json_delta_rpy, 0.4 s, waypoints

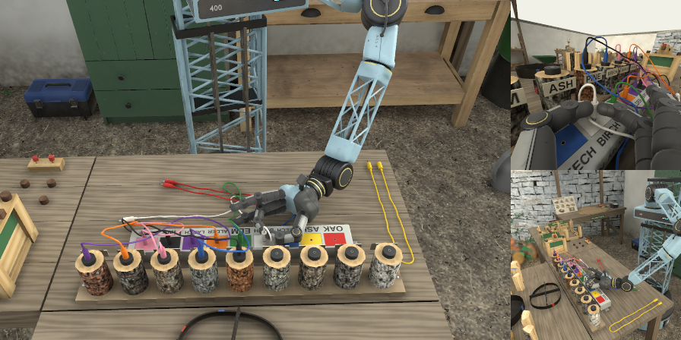R 749 -85 876, 48 -87 -8, -88 -48 1, 4, tips 0 -16 159, 30 95 177, 0 11 162, -30 94 177. Camera 1418 -291 1751, -70 19 -69, 28 96 -1

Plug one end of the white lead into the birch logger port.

{"arm": {"position": {"x": -0.6, "y": 2.0, "z": -6.5}, "rotation": {"roll": 0.1, "pitch": 0.0, "yaw": 0.0}, "grip": 0.00, "thumb": {"thumb_x": 0.0, "thumb_y": 22.6, "thumb_z": -16.0}, "index": {"index_x": 0.0, "index_y": 0.0, "index_z": -1.0}, "middle": {"middle_x": 0.0, "middle_y": -34.5, "middle_z": -27.5}, "ring": {"ring_x": 0.0, "ring_y": 0.1, "ring_z": -1.0}}}
